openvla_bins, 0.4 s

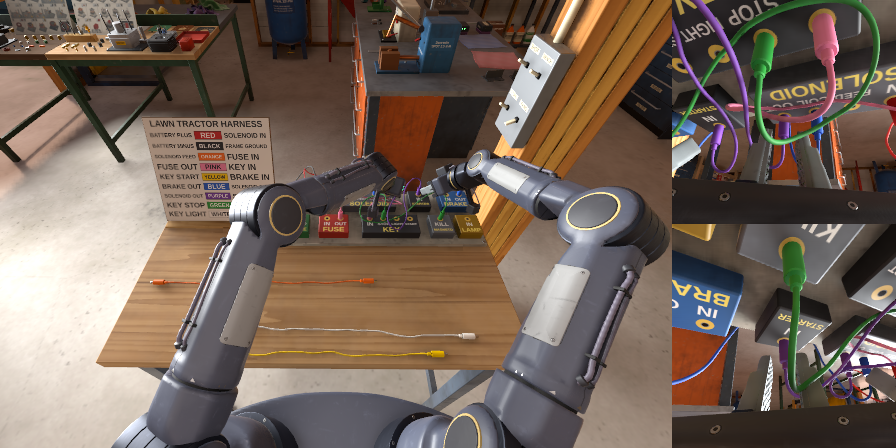R 281 -106 892, -31 10 94, -86 38 -33, 22. L 151 -104 886, 25 7 97, -91 -32 26, 22. Base. Head 0 49. Camera 692, 0 -66 -75

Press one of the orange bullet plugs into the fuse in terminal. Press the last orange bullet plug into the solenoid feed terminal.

127 130 78 114 133 98 52 90 131 78 113 126 162 52 128 128 128 128 128
